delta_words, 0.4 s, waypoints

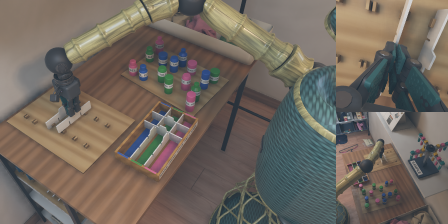R -337 837 767, -1 100 0, -81 0 58, 3. Camera 1726, 2 74 67, 100 -3 0

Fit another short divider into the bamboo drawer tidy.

R right 103 up 26 near 33 cw 28 tipright 1 close 3
